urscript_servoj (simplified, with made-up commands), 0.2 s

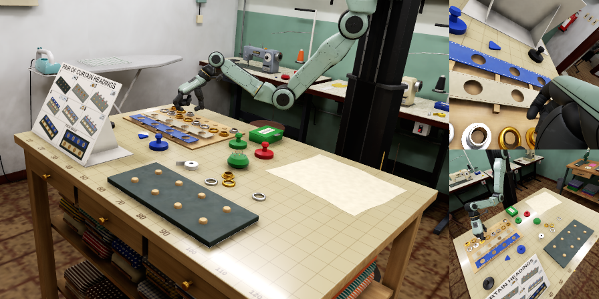R joints 43 30 89 18 -86 -27, 611 -380 51, 0 0 -100, 98 -20 0, 30, tips 22 23 129, 22 90 130, 8 53 89, -13 49 79. Torso joints 652. Base. Camera 1356 1239 595, -47 -80 -37, -87 48 7
servoj([0.7429, 0.5158, 1.5505, 0.3133, -1.4938, -0.4685])
rq_move(189)
set_thumb([0.022, 0.023, 0.129])
set_index([0.022, 0.090, 0.130])
set_middle([0.008, 0.053, 0.089])
set_ring([-0.013, 0.049, 0.079])
set_torso([0.652])
set_base([0.000, 0.000, 0.0000])

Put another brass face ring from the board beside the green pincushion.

servoj([0.7380, 0.4942, 1.5061, 0.3118, -1.4291, -0.4852])
set_thumb([0.021, 0.023, 0.129])
set_ring([-0.013, 0.048, 0.078])
